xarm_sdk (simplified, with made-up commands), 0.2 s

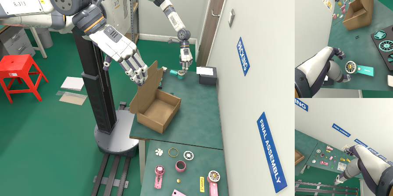R 379 -472 607, 0 0 -100, 100 0 0, 96, tips 15 -12 123, 21 106 124, 4 106 125, -13 107 122, -28 104 102. L 431 274 89, 0 0 -100, -50 86 0, 64, tips 15 -8 124, 24 -86 125, 6 -86 125, -10 -41 66, -22 -39 60. Base. Camera 594 -854 965, -24 64 -73, 93 36 1
right.set_servo_cartesian([379.3, -471.9, 607.3, -179.9, 0.0, 90.0])
right.set_gripper_position(850)
right.move_thumb(14.9, -12.0, 123.1)
right.move_index(21.1, 105.6, 124.2)
right.move_middle(3.9, 106.3, 125.3)
right.move_ring(-12.6, 106.7, 121.6)
right.move_little(-28.2, 104.4, 102.2)
left.set_servo_cartesian([431.3, 273.9, 89.3, -179.8, 0.2, -149.8])
left.set_gripper_position(563)
left.move_thumb(14.6, -7.6, 124.3)
left.move_index(23.7, -85.9, 125.2)
left.move_middle(6.5, -86.3, 125.1)
left.move_ring(-9.8, -40.6, 65.7)
left.move_little(-21.7, -39.1, 59.6)
base.move(0.0, 0.0, 0.0)

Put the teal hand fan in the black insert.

right.set_servo_cartesian([378.7, -472.1, 607.4, -180.0, 0.0, 90.0])
left.set_servo_cartesian([430.3, 273.5, 83.3, -179.8, 0.2, -150.0])
left.set_gripper_position(561)
left.move_thumb(14.7, -7.6, 124.3)
left.move_index(23.7, -86.1, 125.2)
left.move_middle(6.4, -86.0, 125.2)
left.move_ring(-9.9, -40.9, 65.0)
left.move_little(-21.3, -39.3, 59.2)
base.move(0.1, 0.0, 0.0)
